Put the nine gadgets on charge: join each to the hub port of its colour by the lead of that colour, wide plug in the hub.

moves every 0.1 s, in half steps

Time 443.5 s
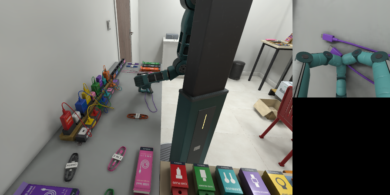C531 R504641506514587547476549416001t500494634i509505636m492505637e553577468

R500478500
R500474500
R500472500
R500482500
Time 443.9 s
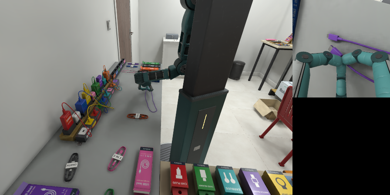C531 R504636506514587547475549416001t500494634i509505636m492505637e555577468

R500492500
hold
hold
R496476502t500505497i489494492m511494492
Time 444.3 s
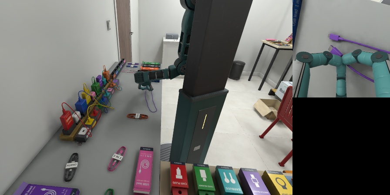C531 R504635506514587547476549416001t500494634i509505636m492505637e555577468

R488448507500502504500t500508494i485492488m515491487
R465424518501508510500i485491487m516491487
R444416531499514516500t500509494m516491486
R422422543495516518500
